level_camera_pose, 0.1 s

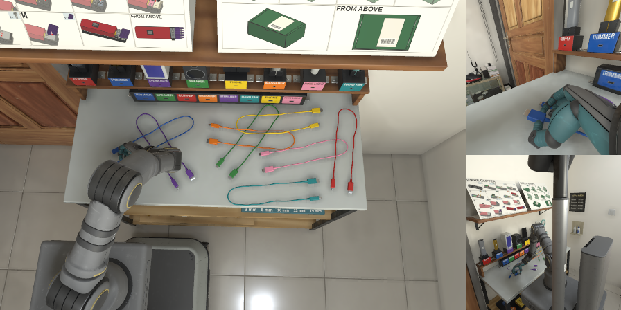R -359 1115 318, -65 69 -33, -45 0 89, 9, tips 14 20 90, 15 47 92, 6 37 62. Base. Camera 1145, 0 96 29, 100 0 0
R410779330435569467455500589009t500500500i500500500m500500500 B500500500

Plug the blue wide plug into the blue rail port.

R411772332430569481474500596000t501513496i502490493m500500498
